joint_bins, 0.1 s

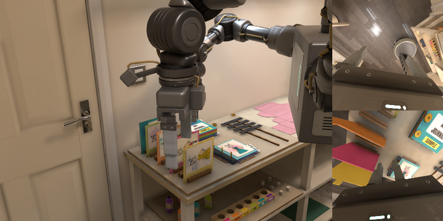R joints 101 37 -114 109 -71 3 -19, 494 -271 984, 0 0 -100, -1 -100 0, 28. L joints -7 134 10 112 -71 39 126, 383 502 1247, 0 0 -100, 0 -100 0, 110. Torso joints 811. Base. Camera 258 1029 1521, 25 -90 -35, -97 -25 -4

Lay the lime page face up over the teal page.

130 124 127 116 128 134 106 64 128 128 128 128 128 128 128 255 128 128 128 128
